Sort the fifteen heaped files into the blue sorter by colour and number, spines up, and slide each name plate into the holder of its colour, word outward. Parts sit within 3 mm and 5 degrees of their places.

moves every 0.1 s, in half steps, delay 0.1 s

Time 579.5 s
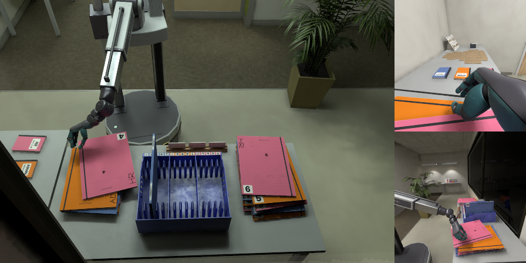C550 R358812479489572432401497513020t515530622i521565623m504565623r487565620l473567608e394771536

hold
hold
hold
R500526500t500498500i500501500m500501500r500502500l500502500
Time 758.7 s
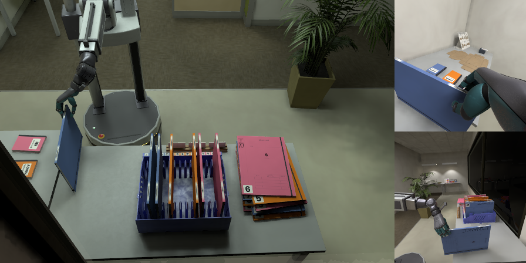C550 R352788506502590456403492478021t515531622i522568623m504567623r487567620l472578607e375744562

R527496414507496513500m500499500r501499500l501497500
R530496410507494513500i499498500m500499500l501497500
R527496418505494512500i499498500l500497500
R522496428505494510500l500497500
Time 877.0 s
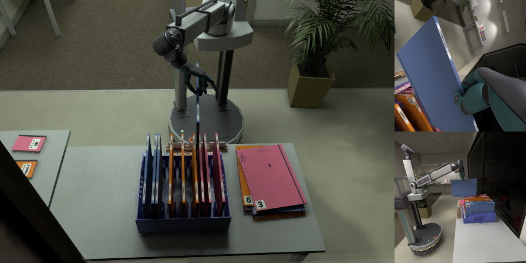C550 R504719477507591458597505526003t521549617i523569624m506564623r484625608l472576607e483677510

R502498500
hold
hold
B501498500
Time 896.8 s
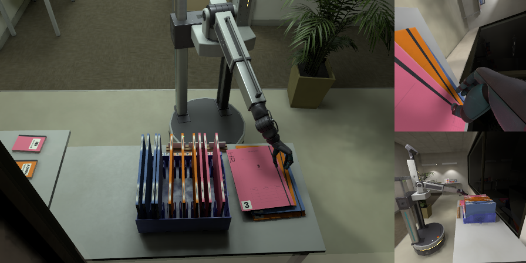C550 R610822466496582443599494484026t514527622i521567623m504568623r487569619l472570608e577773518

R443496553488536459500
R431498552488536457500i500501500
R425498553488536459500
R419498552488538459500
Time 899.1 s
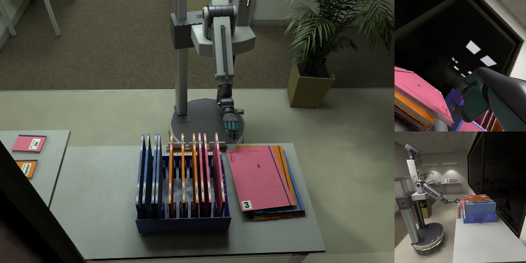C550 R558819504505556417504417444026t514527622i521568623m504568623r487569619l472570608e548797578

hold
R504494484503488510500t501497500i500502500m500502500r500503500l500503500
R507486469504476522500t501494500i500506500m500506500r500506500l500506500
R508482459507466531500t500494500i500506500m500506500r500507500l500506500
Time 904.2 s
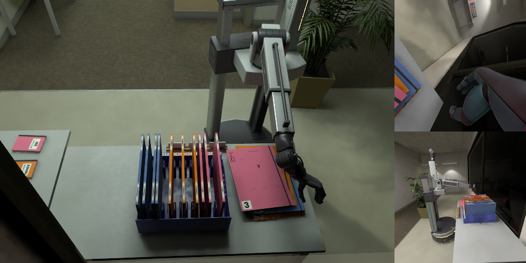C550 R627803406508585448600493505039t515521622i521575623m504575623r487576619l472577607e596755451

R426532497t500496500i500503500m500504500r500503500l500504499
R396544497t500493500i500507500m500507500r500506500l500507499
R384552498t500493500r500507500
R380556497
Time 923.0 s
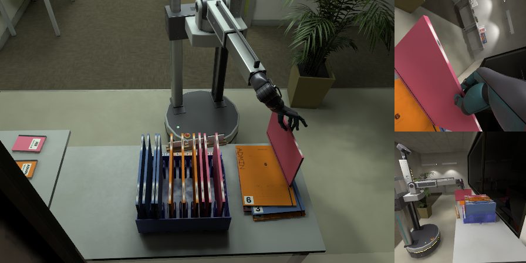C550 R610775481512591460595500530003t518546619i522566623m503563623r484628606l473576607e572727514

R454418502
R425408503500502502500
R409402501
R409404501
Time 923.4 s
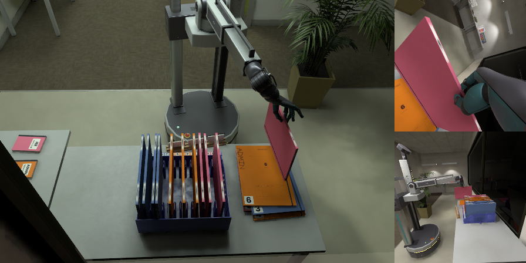C550 R597757482511591459596501529003t519546619i522566623m503563623r484628606l473576607e561711515

R409406501500500502500
R409406501
R409406501502502502500
R407406501502502502500
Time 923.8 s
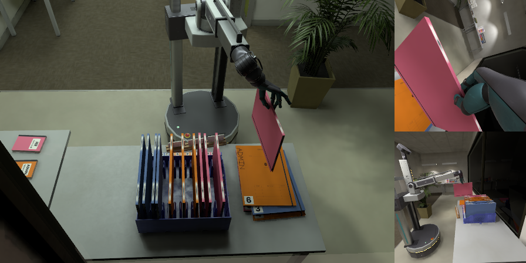C550 R581740482511591459596502529003t519546619i522566623m503563623r484628606l473576607e549698515

R401412503
R395422502500502502500
R385440501500502504500
R377458500
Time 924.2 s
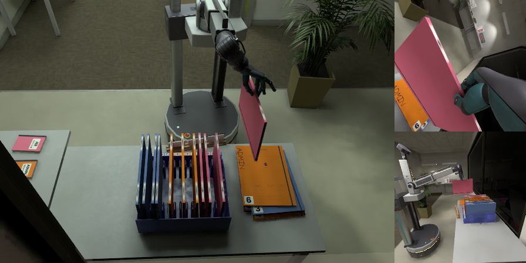C550 R557721483508591459596504528003t519546619i522566623m503563623r484628606l473576607e527680516

R373478502500502504500
R375492502
R393498502
R416498500500500502500
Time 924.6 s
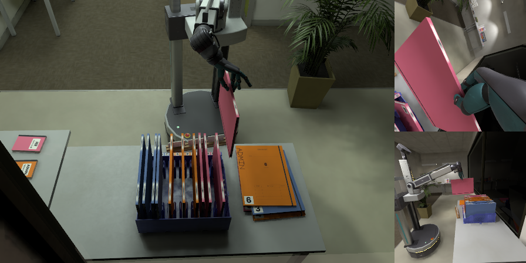C550 R532719484507591459596505527003t519546619i522566623m503563623r484628606l473576607e506677517

R452498499
hold
hold
hold
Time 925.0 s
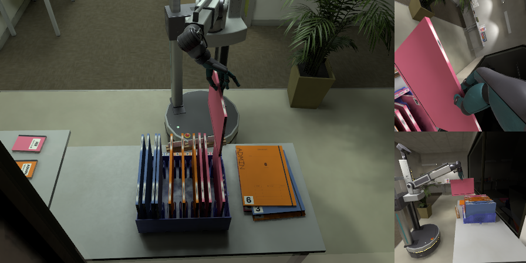C550 R526719484506591458596506527003t519546619i522566623m503562623r484628606l473576607e501677517

hold
hold
B503500500
B512499500
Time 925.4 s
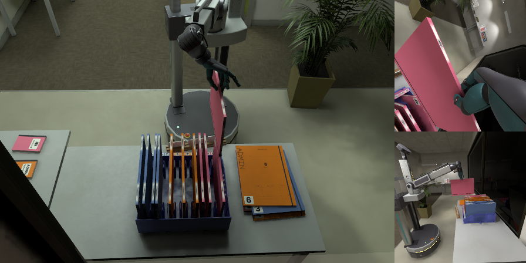C550 R526718484506591458596506527003t519546619i522566623m503563623r484628606l473576607e501677517

B524499500
B537499500
B547499500
B554498501
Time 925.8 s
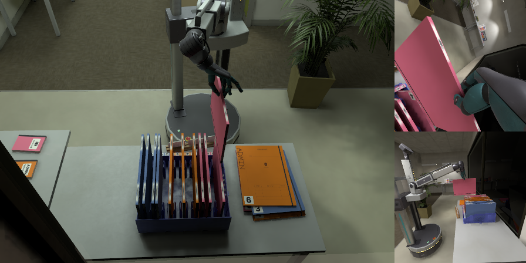C550 R529718470506591458596506527003t519546619i522566623m503562623r484628606l473576607e504677503

B557498501
R498498502 B556498500
B553498500
B546498500
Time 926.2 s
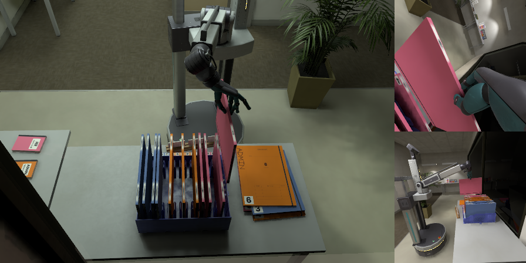C550 R534719447506591459596506527003t519546619i522566623m503562623r484628606l473576607e509677480

B537499500
B524499500
hold
hold
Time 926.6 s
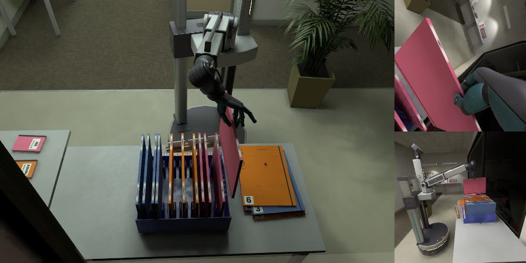C550 R536719436506591459596506527003t519546619i522566623m503562623r484628606l473576607e511677470

hold
hold
hold
R500498500
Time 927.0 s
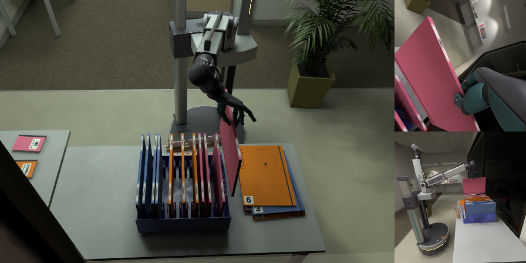C550 R536719436506591458596506527003t519546619i522566623m503562623r484628606l473576607e511677470

hold
hold
hold
hold
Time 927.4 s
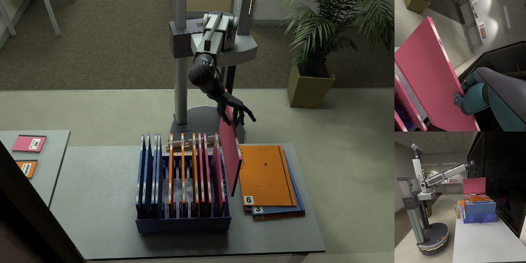C550 R535719437506591458596506527003t519546619i522566623m503562623r484628606l473576607e511677470

hold
hold
hold
hold
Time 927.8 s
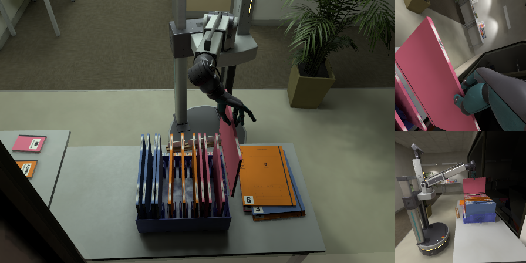C550 R535719437506591458596506527003t519546619i522566623m503562623r484628606l473576607e511677470

R509498495502504500500
R515498491506506501500
R513498493
R504498498502502500500
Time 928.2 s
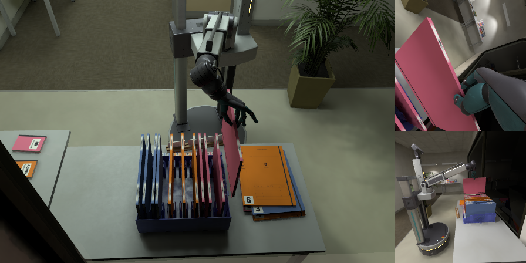C550 R538719436505592461597506525003t519546619i521566623m503562623r484628606l473576607e513677468

hold
R498504500
R498534500
R498568502
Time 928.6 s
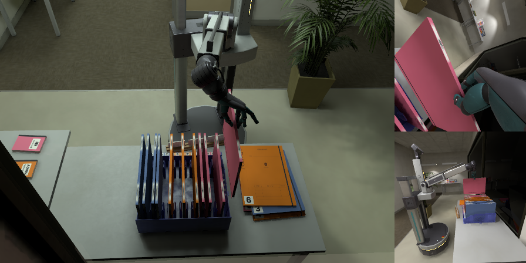C550 R537721436505592461597506525003t519546619i522566623m503562623r484628606l473576607e513679469

R496592502
R496600502
R496602502
R496598502
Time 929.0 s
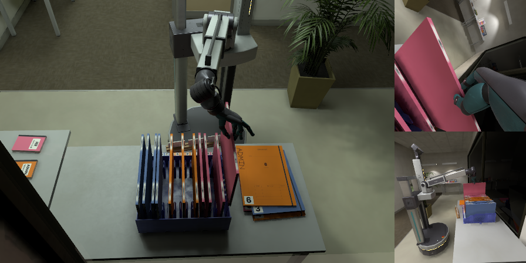C550 R537743436505592461597506524003t519546619i522566623m503562623r484628606l473576607e512698470

R498582502
R500564500
R501550494
R499544486
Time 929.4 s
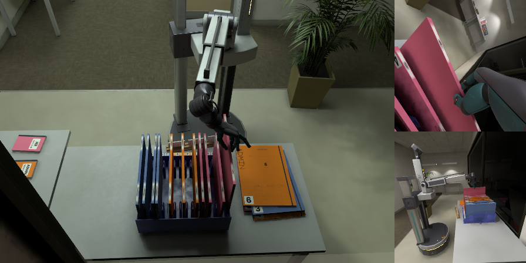C550 R536758436505592461597506524003t519546619i521566623m503562623r484628606l473576607e512711470

R500546482
R501548486
R501556494
R500560502
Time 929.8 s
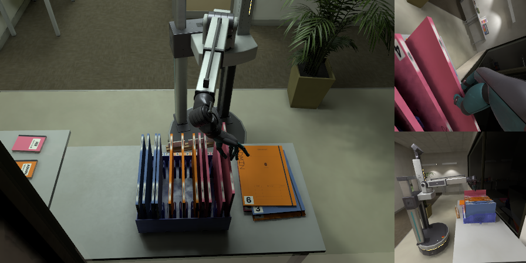C550 R536769433505592461597506525003t519546619i522566623m503562623r484628606l473576607e512720467

R499558508
R499550508
R499534506
R500518502
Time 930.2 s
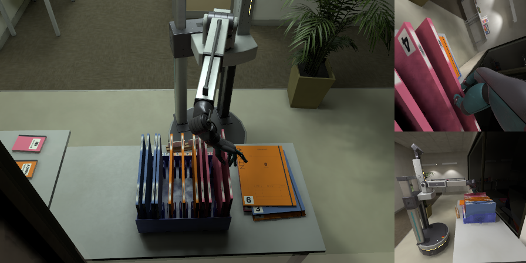C550 R536779434505592461597506524003t519546619i522566623m503562623r484628606l473576607e512728468

hold
R500500500
hold
hold
Rt499502500i500505500m500509499r498513488
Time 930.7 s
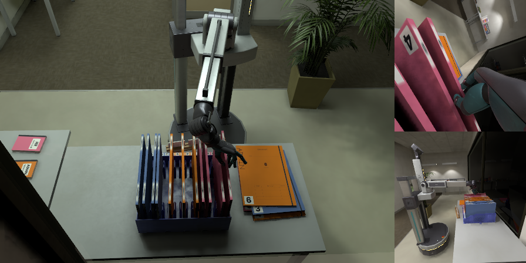C550 R536781434505592461597506524003t519546619i522566623m503562623r484628606l473576607e512731468

Rt498503500i500507500m500508499
Rt497505500i500507500m500508499r499511489
Rt497506499i500505500m500506500
R500502500t500501500i500499500m500501501
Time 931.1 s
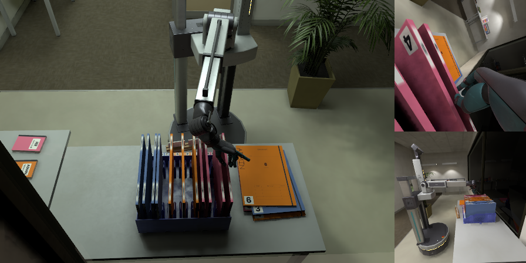C550 R536780434505592461597506524008t517550619i522574624m503571622r483641593l473576607e512730468

Rt502498500i500496500m500499501
Rt502496500i500495500
Rt501494499i500493499
Rt500492500i500492499m500499500
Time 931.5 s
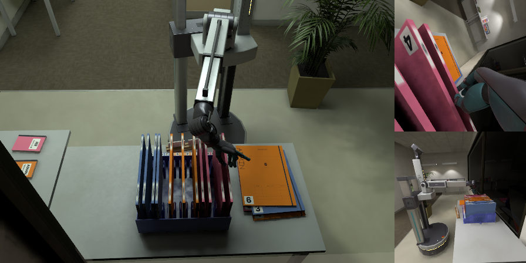C550 R536781435505592461597506524009t518546619i522570624m503570623r483641593l473576607e512731468

Rt499493499i500491499
Rt500499498i500494499
Rt501508495
Rt502515494i499502500
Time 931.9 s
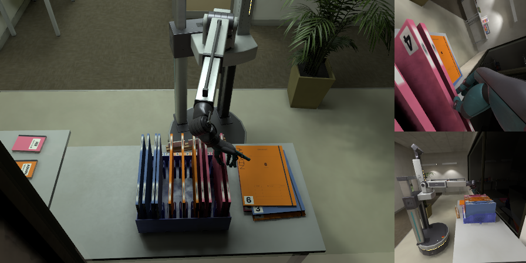C550 R536781435505592461597506524009t518542617i522563623m503570623r483641593l473576607e512731468

R500494498t499496502i499500500m501499500r502486513l500498500
R502466500t497481506m501495500r505459526l500495500
R510440501r504457524l500491500
R540452500498498498500m500495500r503466513
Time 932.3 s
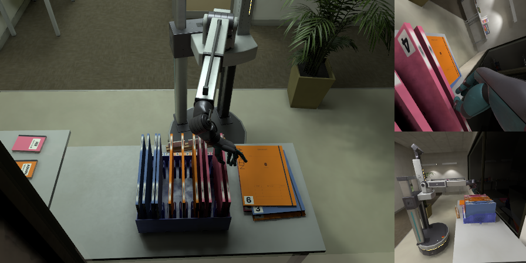C550 R537774435505592461597506524018t515532621i521563623m504566623r487609616l473571608e513725469

R575488497494496495500t500494501m500495500r501481503l500494500
R603528498493496493500t501506498i500495499m500499499r500487500l500495500
R615554499493496493500t503523491i500486496m500495497r500488500l500497500
R621564500493494493500t500501500i500499500m500499500r500499500l500499500
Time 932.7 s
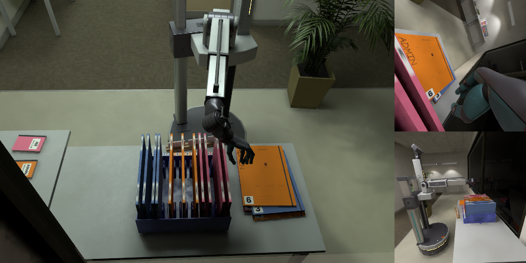C550 R557777434509590457596503527011t516534620i521558622m504562622r487587619l473564608e528729470

R621566498493494491500t499497502r500500501
R621570498493494491500t498493505r500498500
R617574499493494491500r500493500
R611582499491494489500t501507498i500496499m500498500r500490500l500499500
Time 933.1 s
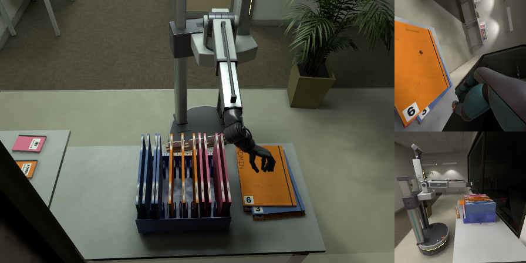C550 R582792434515587453595500531013t515533622i521561622m504561623r487584620l473564608e547744470

R605590496489494489500t503521491i500488497m500493498r500489500
R599596495489492489500t501500500i500501500m500500501r500484500
R593596495489492489500t499494502m500502501r500488500
R579586496489494489500r500490500
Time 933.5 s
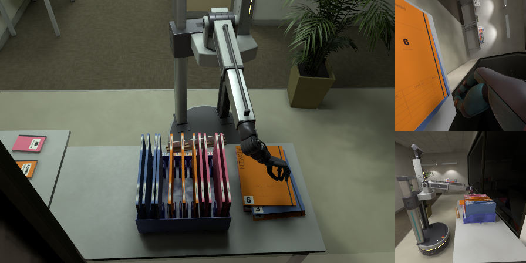C550 R603811432524582448593495536005t516538620i521558622m504559623r487568620l473563608e562763469

R560568498491494491500r500494500
R534540499
hold
R500502500
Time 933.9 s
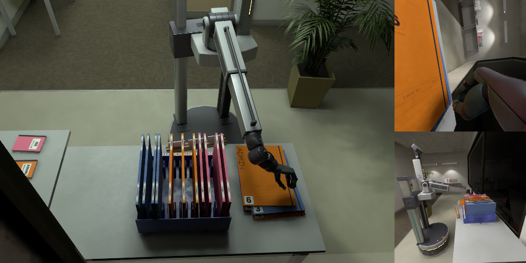C550 R612820432528579446592493538012t515534622i521561622m504561623r487562620l473563608e568773469

R498500500
B501500500
B509502500
B523506500
B536510500
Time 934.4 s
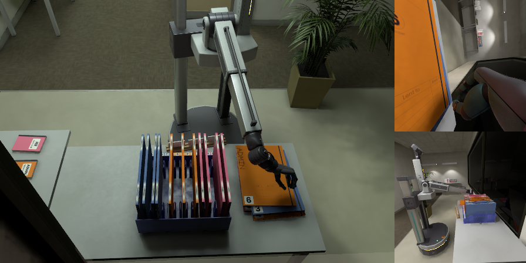C550 R613819431529579445592493538012t515534622i521561622m504561623r487562620l473563608e570773465

B541512500
B538511501
B529508501
B514503500
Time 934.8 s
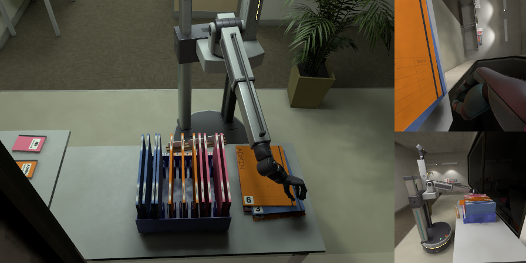C550 R622821415528579446592493538012t515534622i521561622m504561623r487562620l473563608e578773451

hold
hold
hold
hold
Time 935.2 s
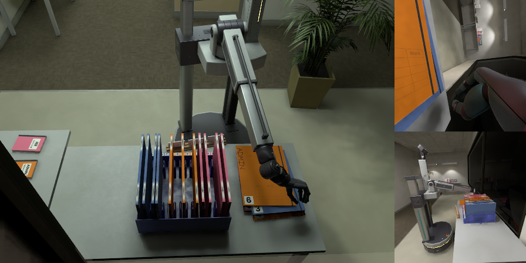C550 R622820414529579446592493538012t515534622i521561622m504561623r487562620l473563608e578773451

hold
hold
hold
hold
hold
